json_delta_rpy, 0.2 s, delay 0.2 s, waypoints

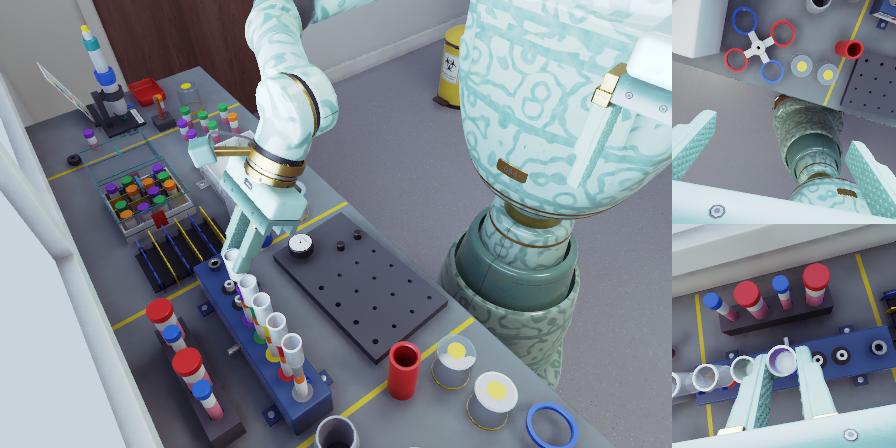R 638 -87 202, 54 -4 -84, -8 -100 0, 21. L 445 258 410, 0 0 -100, 0 -100 0, 110. Base. Camera 768 296 657, -41 -55 -73, -77 64 -4

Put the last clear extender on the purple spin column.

{"right": {"position": {"x": 0.1, "y": -0.1, "z": -17.5}, "grip": 0.17}, "left": {"position": {"x": -0.6, "y": -0.9, "z": -0.2}}, "base": {"forward": 0.0, "left": -0.4, "turn_left": 0.0}}
